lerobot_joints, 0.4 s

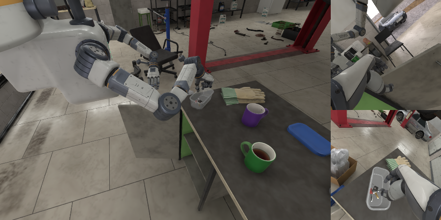R joints 51 28 -56 93 39 -69 37, 527 -51 445, -2 9 -100, 96 28 1, 9, tips 15 30 124, 15 64 125, 6 44 74, -10 41 66, -22 39 59. L joints 52 67 -89 99 137 -57 -107, 280 149 377, -12 -34 -93, 24 90 -36, 50, tips 15 -14 124, 21 -79 125, 4 -79 125, -12 -80 122, -27 -82 109. Torso joints 555. Camera 166 -668 922, 17 72 -67, 96 -28 -5
{"right_j1.pos": 51.3, "right_j2.pos": 28.4, "right_j3.pos": -55.7, "right_j4.pos": 92.8, "right_j5.pos": 39.2, "right_j6.pos": -69.1, "right_j7.pos": 37.1, "right_grip.pos": 10, "right_thumb_x.pos": 15.2, "right_thumb_y.pos": 29.6, "right_thumb_z.pos": 124.2, "right_index_x.pos": 15.2, "right_index_y.pos": 64.4, "right_index_z.pos": 125.4, "right_middle_x.pos": 6.3, "right_middle_y.pos": 43.6, "right_middle_z.pos": 74.3, "right_ring_x.pos": -10.0, "right_ring_y.pos": 40.6, "right_ring_z.pos": 66.1, "right_little_x.pos": -21.7, "right_little_y.pos": 39.2, "right_little_z.pos": 59.4, "left_j1.pos": 52.4, "left_j2.pos": 67.0, "left_j3.pos": -89.4, "left_j4.pos": 99.0, "left_j5.pos": 137.5, "left_j6.pos": -57.5, "left_j7.pos": -106.5, "left_grip.pos": 52, "left_thumb_x.pos": 15.0, "left_thumb_y.pos": -14.2, "left_thumb_z.pos": 124.3, "left_index_x.pos": 20.7, "left_index_y.pos": -78.8, "left_index_z.pos": 125.4, "left_middle_x.pos": 4.0, "left_middle_y.pos": -79.5, "left_middle_z.pos": 125.3, "left_ring_x.pos": -12.4, "left_ring_y.pos": -80.2, "left_ring_z.pos": 121.7, "left_little_x.pos": -27.4, "left_little_y.pos": -81.9, "left_little_z.pos": 109.0, "t1.pos": 554.8}

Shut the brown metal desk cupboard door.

{"right_j1.pos": 51.9, "right_j2.pos": 40.2, "right_j3.pos": -49.6, "right_j4.pos": 101.6, "right_j5.pos": 49.1, "right_j6.pos": -72.8, "right_j7.pos": 32.6, "right_grip.pos": 10, "right_thumb_x.pos": 15.2, "right_thumb_y.pos": 29.8, "right_thumb_z.pos": 123.7, "right_index_x.pos": 15.0, "right_index_y.pos": 64.2, "right_index_z.pos": 125.3, "right_middle_x.pos": 6.3, "right_middle_y.pos": 43.7, "right_middle_z.pos": 74.5, "right_ring_x.pos": -10.0, "right_ring_y.pos": 40.6, "right_ring_z.pos": 66.1, "right_little_x.pos": -21.4, "right_little_y.pos": 38.8, "right_little_z.pos": 59.2, "left_j1.pos": 47.2, "left_j2.pos": 62.0, "left_j3.pos": -95.7, "left_j4.pos": 94.9, "left_j5.pos": 133.3, "left_j6.pos": -41.4, "left_j7.pos": -106.5, "left_grip.pos": 52, "left_thumb_x.pos": 15.2, "left_thumb_y.pos": -14.6, "left_thumb_z.pos": 124.3, "left_index_x.pos": 20.7, "left_index_y.pos": -79.0, "left_index_z.pos": 125.5, "left_middle_x.pos": 4.2, "left_middle_y.pos": -79.9, "left_middle_z.pos": 125.0, "left_ring_x.pos": -12.4, "left_ring_y.pos": -80.1, "left_ring_z.pos": 121.7, "left_little_x.pos": -27.4, "left_little_y.pos": -82.6, "left_little_z.pos": 108.8, "t1.pos": 555.4}
